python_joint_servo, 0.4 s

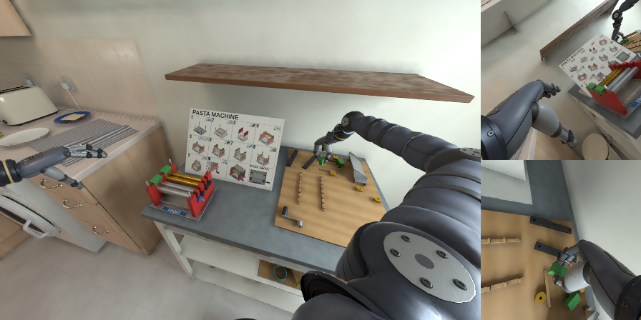R joints 84 92 -91 70 96 -59 -22, 410 -702 67, -24 -8 -97, 97 -7 -23, 17, tips 15 31 124, 23 62 125, 6 63 124, -10 41 57, -21 40 52. L joints 67 26 -34 53 107 -71 -63, 702 140 194, 19 -54 -82, -27 78 -57, 96, tips 15 12 123, 21 -106 124, 4 -106 125, -13 -107 122, -28 -104 102. Torso joints 678. Base. Head -33 39. Camera 122 -48 541, 65 -43 -63, -55 -84 0
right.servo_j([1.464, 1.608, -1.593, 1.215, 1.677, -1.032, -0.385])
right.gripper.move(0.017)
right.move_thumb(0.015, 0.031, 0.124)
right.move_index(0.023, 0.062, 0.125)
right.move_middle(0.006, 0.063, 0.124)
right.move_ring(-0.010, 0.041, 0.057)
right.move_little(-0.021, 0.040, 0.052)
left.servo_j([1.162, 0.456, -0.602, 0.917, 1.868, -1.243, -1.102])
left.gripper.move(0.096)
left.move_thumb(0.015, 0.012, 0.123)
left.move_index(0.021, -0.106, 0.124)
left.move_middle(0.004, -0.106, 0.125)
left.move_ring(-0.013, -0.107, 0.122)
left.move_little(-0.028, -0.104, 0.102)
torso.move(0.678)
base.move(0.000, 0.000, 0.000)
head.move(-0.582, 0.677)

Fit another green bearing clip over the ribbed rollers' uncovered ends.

right.servo_j([1.469, 1.539, -1.488, 1.641, 1.303, -1.465, -0.024])
right.gripper.move(0.002)
right.move_thumb(0.017, 0.050, 0.119)
right.move_index(0.022, 0.051, 0.122)
right.move_middle(0.005, 0.055, 0.121)
right.move_little(-0.021, 0.041, 0.051)
left.servo_j([1.161, 0.456, -0.602, 0.920, 1.867, -1.242, -1.101])
head.move(-0.580, 0.677)
